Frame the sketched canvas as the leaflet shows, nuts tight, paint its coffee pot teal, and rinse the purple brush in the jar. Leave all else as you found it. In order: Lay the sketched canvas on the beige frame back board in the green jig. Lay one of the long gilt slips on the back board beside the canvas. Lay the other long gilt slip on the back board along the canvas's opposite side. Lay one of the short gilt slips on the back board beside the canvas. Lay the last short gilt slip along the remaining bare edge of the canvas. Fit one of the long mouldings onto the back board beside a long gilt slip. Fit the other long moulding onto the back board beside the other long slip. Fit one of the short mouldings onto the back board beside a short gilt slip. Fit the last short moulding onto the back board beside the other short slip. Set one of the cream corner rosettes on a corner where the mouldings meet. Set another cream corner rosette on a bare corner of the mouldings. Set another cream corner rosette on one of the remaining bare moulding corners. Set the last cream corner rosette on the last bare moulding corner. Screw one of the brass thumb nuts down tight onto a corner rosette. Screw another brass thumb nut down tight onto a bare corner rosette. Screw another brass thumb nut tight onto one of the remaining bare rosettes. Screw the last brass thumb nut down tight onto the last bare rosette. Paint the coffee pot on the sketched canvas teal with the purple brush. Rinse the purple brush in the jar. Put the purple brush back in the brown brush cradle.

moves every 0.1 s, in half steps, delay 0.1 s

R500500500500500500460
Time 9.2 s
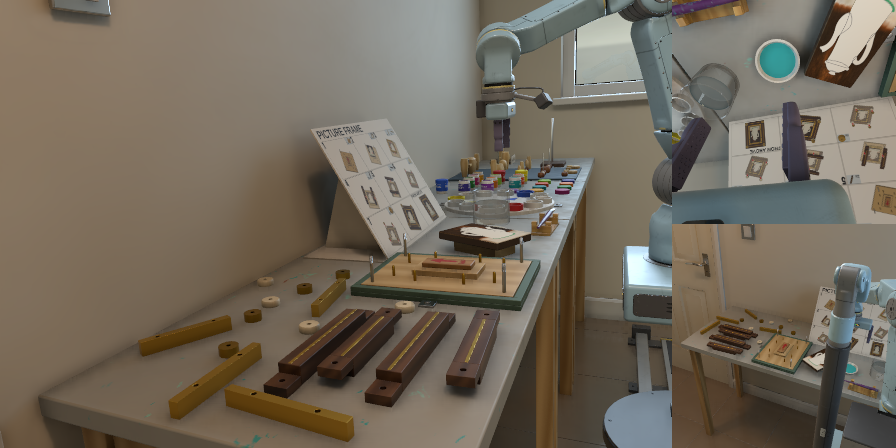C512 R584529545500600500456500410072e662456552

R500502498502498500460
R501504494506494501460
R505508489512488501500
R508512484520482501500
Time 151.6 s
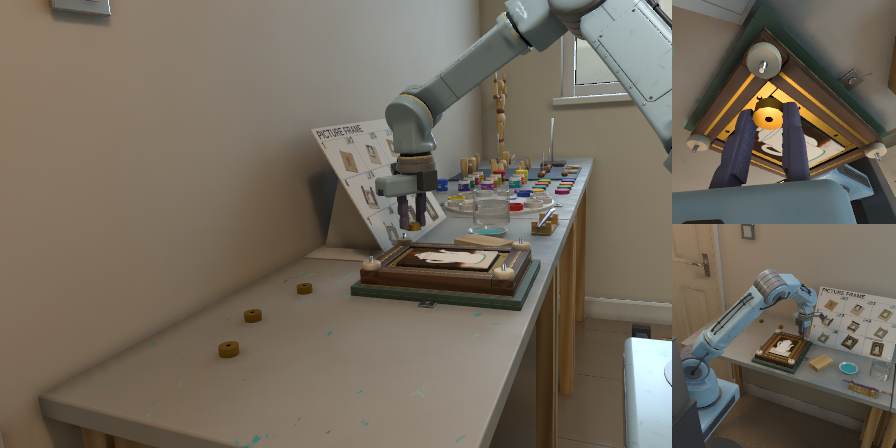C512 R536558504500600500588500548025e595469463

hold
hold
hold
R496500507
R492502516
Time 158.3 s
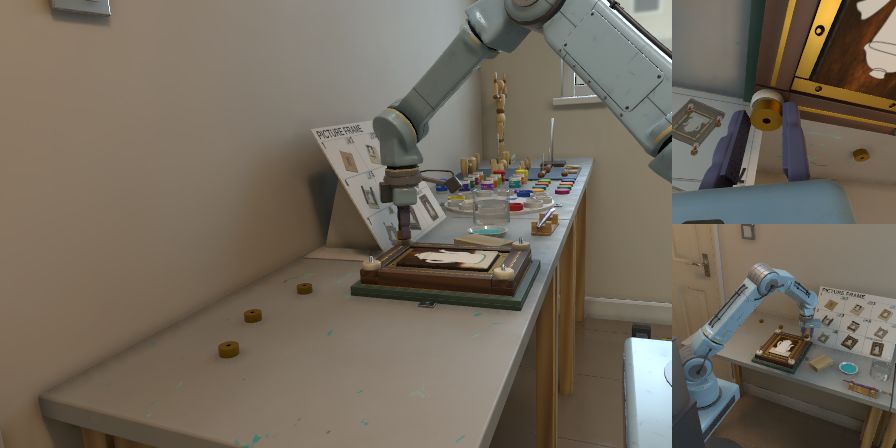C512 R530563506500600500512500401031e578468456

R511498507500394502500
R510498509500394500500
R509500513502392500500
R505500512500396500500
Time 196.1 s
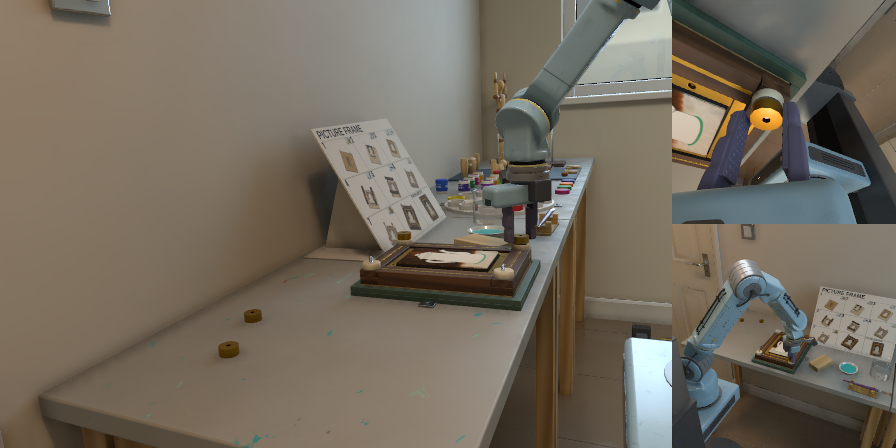C512 R581563487501600500595499532032e619454445

R498500501500476502500e520508509
R495500503500456502468e540518520
R497500503500468500500
hold
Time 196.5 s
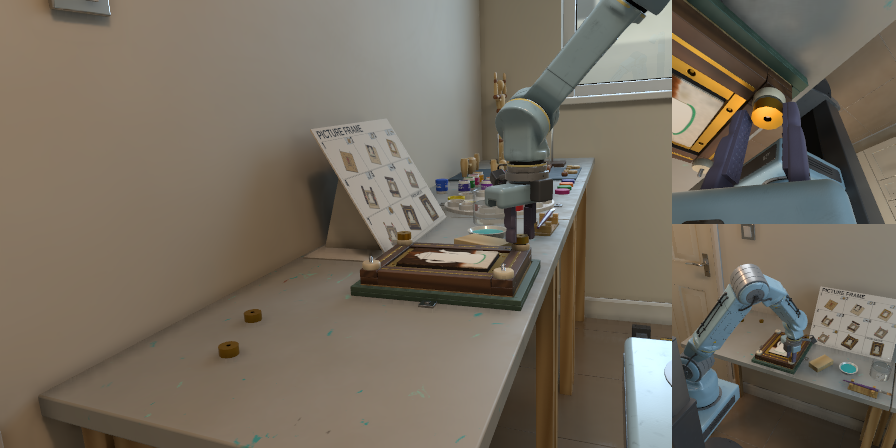C512 R580563487500600500587500550027e624456447

R500500500
hold
hold
R500500500500504500500
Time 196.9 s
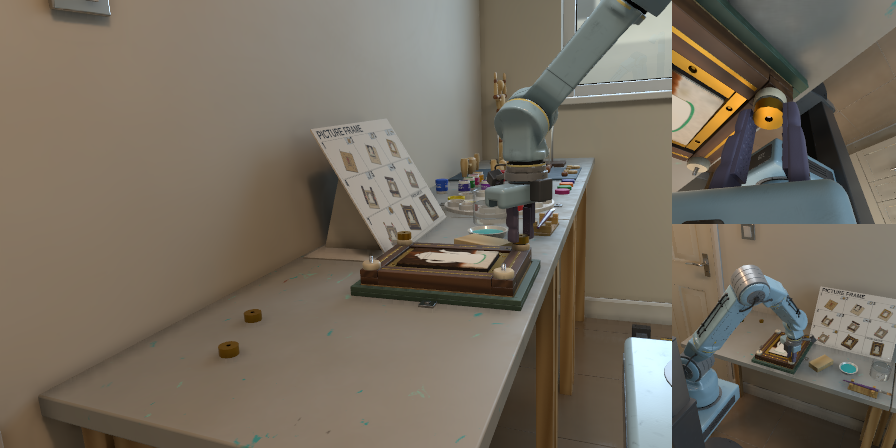C512 R580563487500600500586500552025e624456447

R503500497500524500500
R503500495500550500500
R502500490500578500500
R503502488500600502500
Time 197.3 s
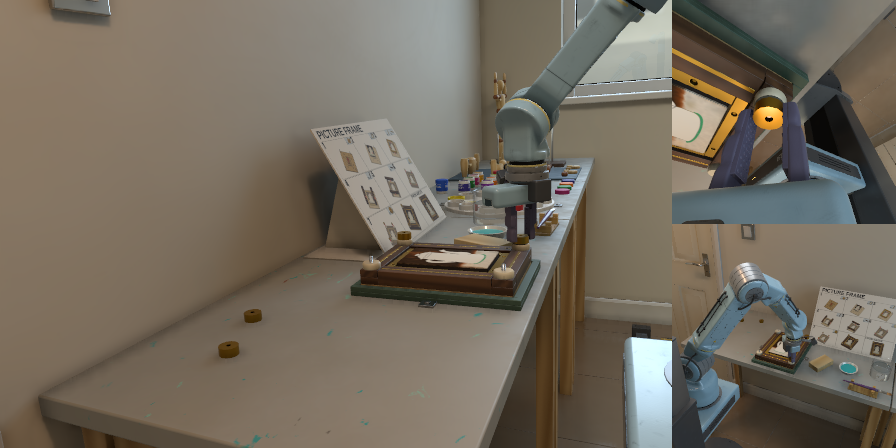C512 R580563487500600500596500528025e623455446

R501502488500610502500e474486481
R497502487500612500500
R495502488498608500500
R492502490498608500500
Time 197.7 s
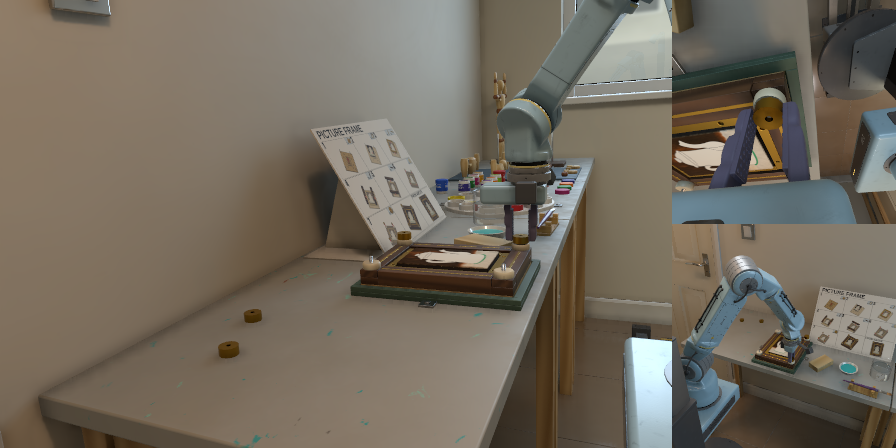C512 R580563484500600500586500449025e616452442

R492502492500612500500
R489502493500610500500
R489502495500612500500
R488502499498612500500
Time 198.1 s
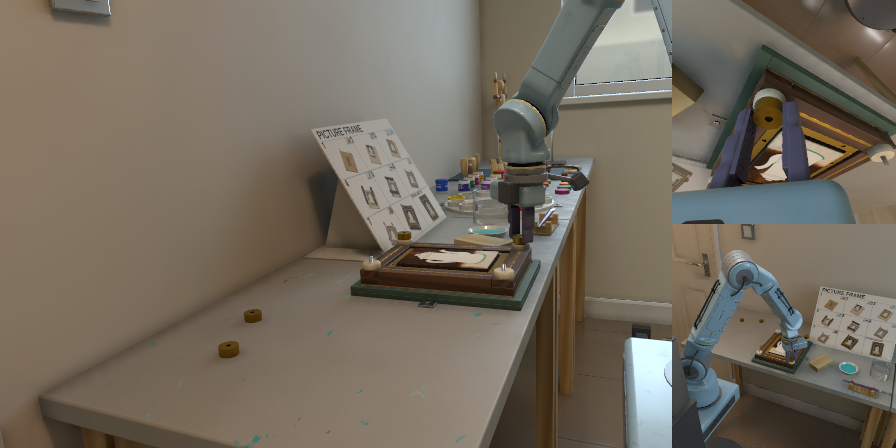C512 R578563483500600500520500402025e608450439

R487502501498616500500
R489502503498618500500
R490504506498616500500
R492504508498616500500
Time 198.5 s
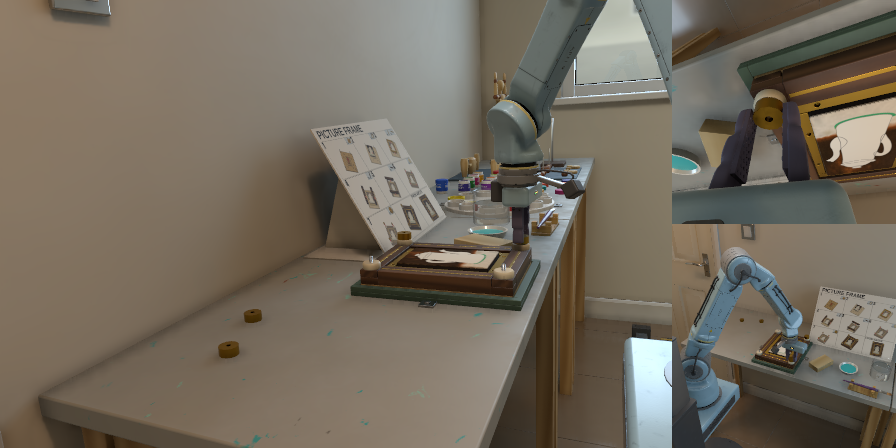C512 R575563483500600500438501421025e600449437

R493504511498616501500e475504502
R495504511500614502500e477506502
R499504512500616502500e475506502
R501504513498616501500
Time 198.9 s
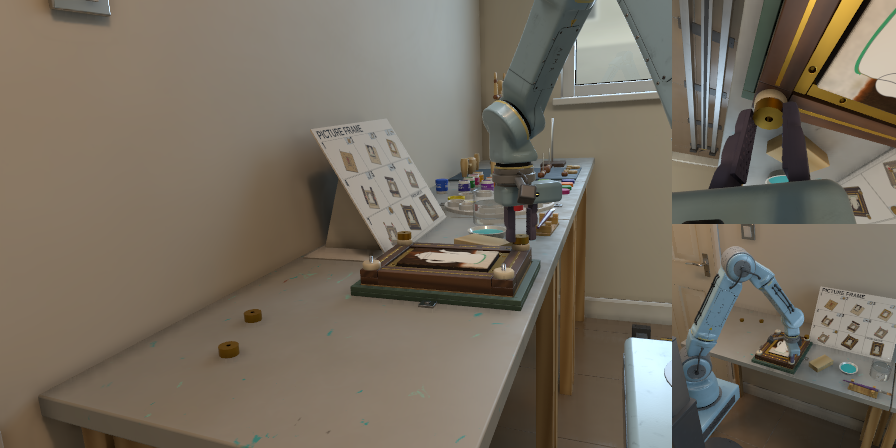C512 R574563486500600500400500497025e594449436

R503504511498614501500
R506504510500616500500
R508504508500616500500
R511504507500616502500
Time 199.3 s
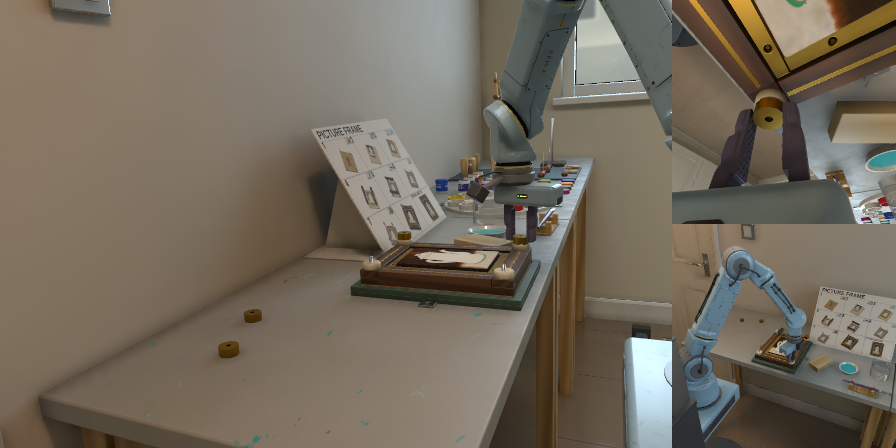C512 R575563488500600500433500575025e587450435

R511506505500614502500
R512506503498614500500
R513506499498618500500e472508495
R511506497500616500500
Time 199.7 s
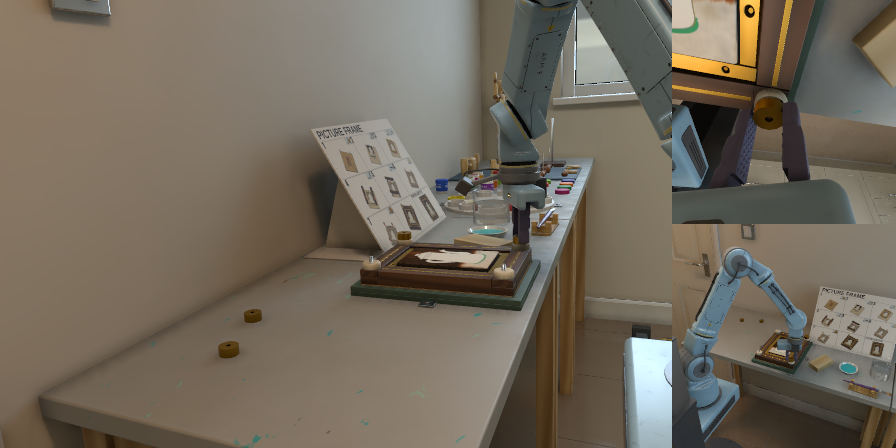C512 R578563489500600500515500599025e580452434

R512506495500614500500
R510506492500614500500
R507506489500614500500
R505506489498614500500
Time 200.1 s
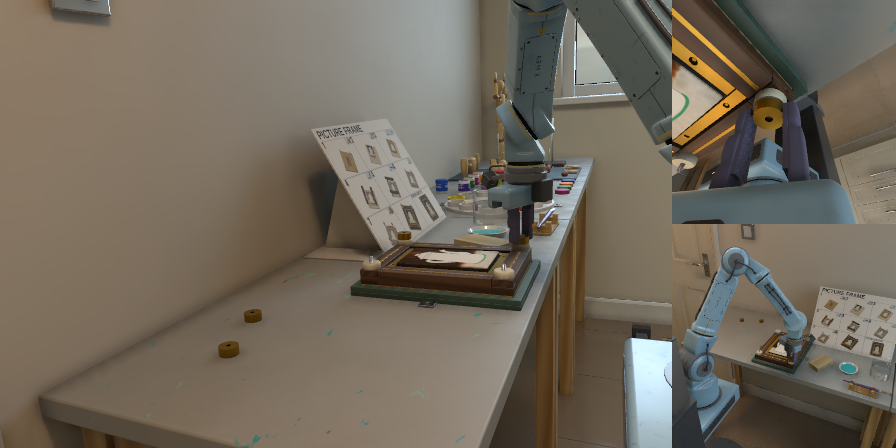C512 R580563487500600500585500553025e574453431

R502506490498600500500
R502506492500576500510e470512495
R501506496500546500507e484506498
R500506498
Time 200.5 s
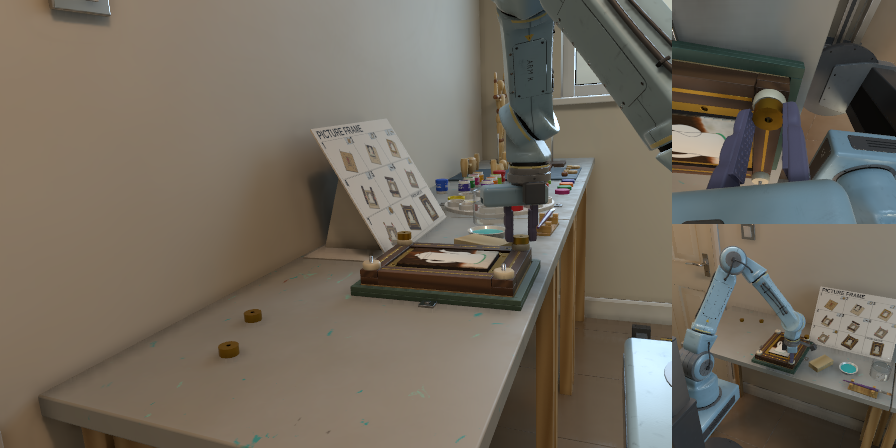C512 R581563485500600500599500488031e565456428

hold
hold
R501500502500480500500
R503500505500450500500
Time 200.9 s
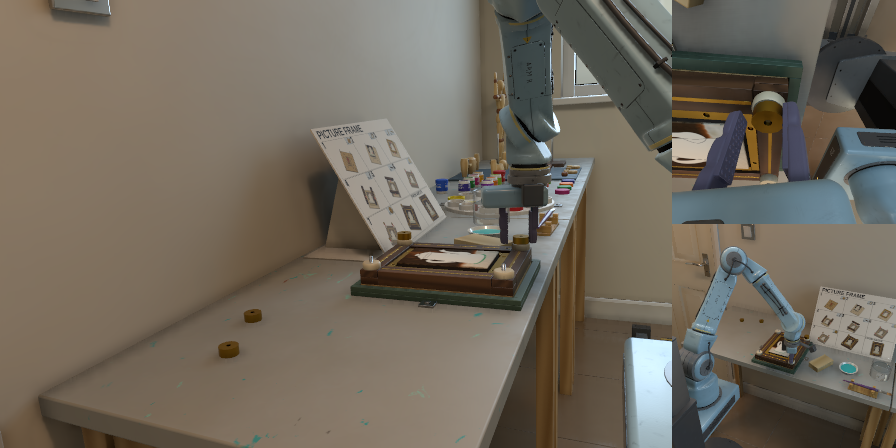C512 R581564485500600500599500486035e564456428

R502500509500420500500
R499500512500398500500
R494498515500386500500
R490498514500384500500
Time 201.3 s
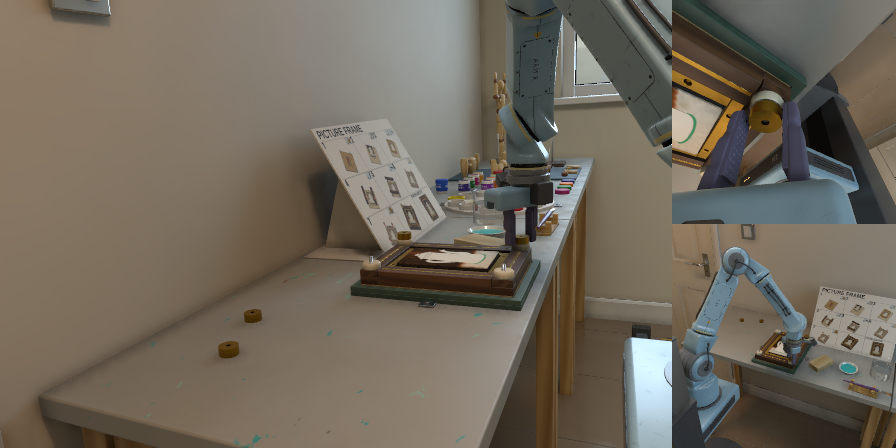C512 R581564487500600500588500548032e571454431

R487500509500382500500
R486500507500380500500
R484500504500382500500e540492512
R485500500500384500500e539492510
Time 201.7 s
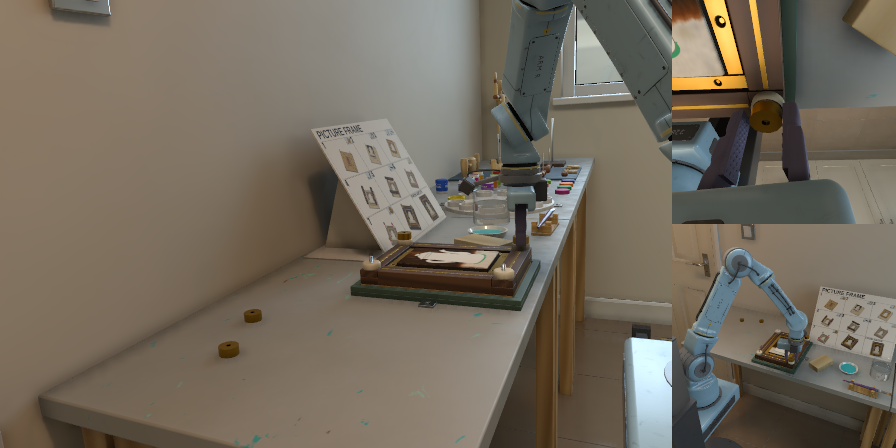C512 R578563490500600500516500599032e578453434

R486500497500384500500
R485500492500382500500
R488498491500384502500
R491498487500384500500
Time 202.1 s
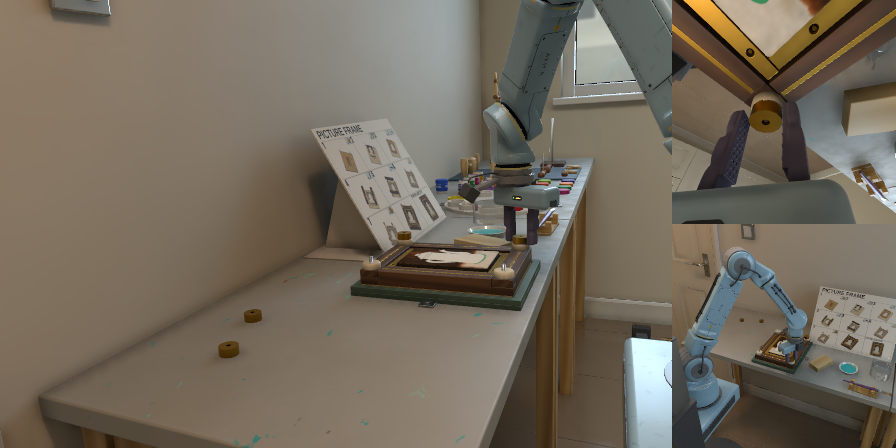C512 R575563489500600500434500575032e586451436

R493500486500382500500
R496500484500384500500
R500500485500384500500
R504500484502384500500
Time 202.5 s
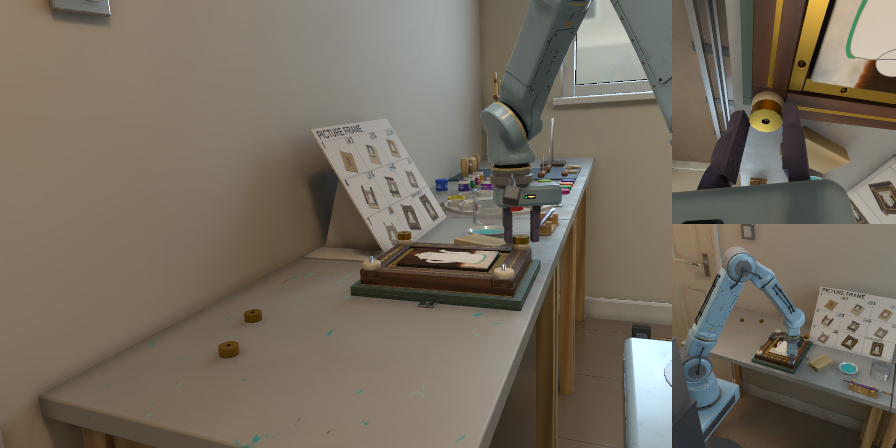C512 R574563486500600500400500496032e592450436

R508500485502380500500
R509498488500380500500
R511500490500384500500
R514500493500388500500e539500508
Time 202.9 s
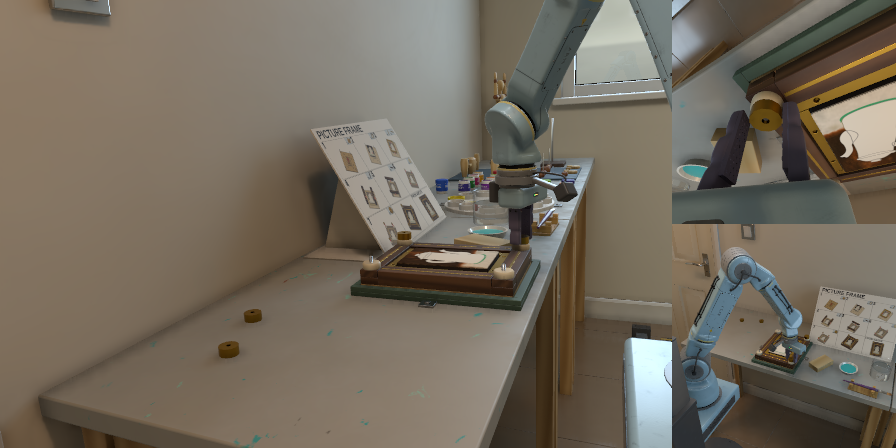C512 R575563483500600500441500420032e599449437

R516500496500388500500e541502510
R515500500500388500500e539504510
R514500503500388500500
R515500506502386500500
